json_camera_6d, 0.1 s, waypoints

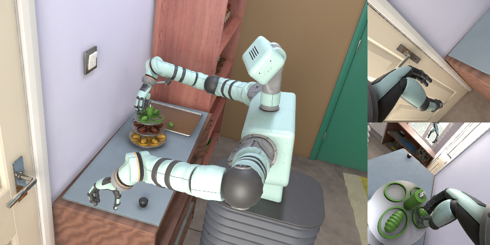R -185 -60 1636, -11 86 49, -50 38 -78, 15, tips 13 24 104, 17 51 105, 3 52 105. L -224 234 1049, -12 86 50, 95 25 -20, 45, tips 13 -10 105, 18 -68 106, 3 -68 106. Base. Camera 948, 12 -86 -50
{"right": {"position": [-0.185, -0.060, 1.636], "rotation": [0.856, 0.336, -0.393, -0.505, 0.378, -0.776], "gripper": 0.015, "thumb": [0.013, 0.024, 0.104], "index": [0.017, 0.051, 0.105], "middle": [0.003, 0.052, 0.105]}, "left": {"position": [-0.224, 0.234, 1.049], "rotation": [0.299, -0.450, 0.841, 0.947, 0.250, -0.203], "gripper": 0.045, "thumb": [0.013, -0.010, 0.105], "index": [0.018, -0.068, 0.106], "middle": [0.003, -0.068, 0.106]}, "base": [0.000, 0.000, 0.000]}

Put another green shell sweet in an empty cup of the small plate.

{"right": {"position": [-0.186, -0.058, 1.637], "rotation": [0.854, 0.337, -0.397, -0.508, 0.378, -0.774], "gripper": 0.001, "thumb": [0.014, 0.030, 0.104], "index": [0.018, 0.047, 0.104], "middle": [0.003, 0.050, 0.104]}, "left": {"position": [-0.224, 0.233, 1.050], "rotation": [0.300, -0.451, 0.841, 0.947, 0.250, -0.203], "gripper": 0.046, "thumb": [0.013, -0.010, 0.105], "index": [0.018, -0.069, 0.106], "middle": [0.003, -0.068, 0.106]}, "base": [0.000, 0.000, 0.000]}
